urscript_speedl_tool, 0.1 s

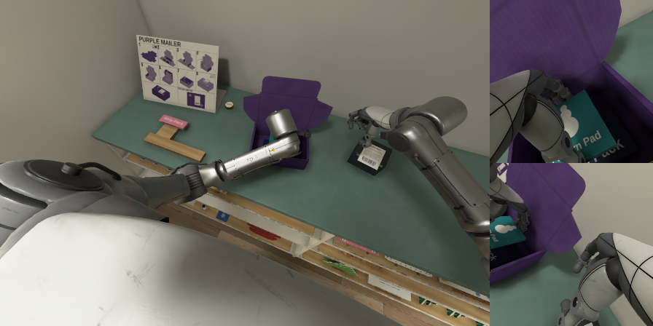R 375 497 429, -2 100 9, -25 -9 96, 29, tips 15 19 123, 16 83 124, 7 47 80, -11 43 71. L 159 622 507, 8 100 -2, -18 0 -98, 96, tips 9 9 133, 25 -103 135, 6 -104 135, -12 -104 131. Base. Head 24 57. Camera 700, 0 84 54, 100 0 0

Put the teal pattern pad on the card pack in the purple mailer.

speedl(in_tool([0.000, 0.000, 0.000, 0.00, 0.00, 0.00]), a=5) # right
rq_move(182) # right
set_thumb([0.000, 0.000, 0.000]) # right
set_index([0.000, 0.000, 0.000]) # right
set_middle([0.000, 0.000, 0.000]) # right
set_ring([0.000, 0.000, 0.000]) # right
speedl(in_tool([-0.012, 0.000, 0.113, 0.00, 0.00, 0.00]), a=5) # left
rq_move(55) # left
set_thumb([0.000, 0.000, 0.000]) # left
set_index([0.000, 0.000, 0.000]) # left
set_middle([0.000, 0.000, 0.000]) # left
set_ring([0.000, 0.000, 0.000]) # left
set_base([0.000, 0.000, 0.00])
set_head([0.00, 0.00])
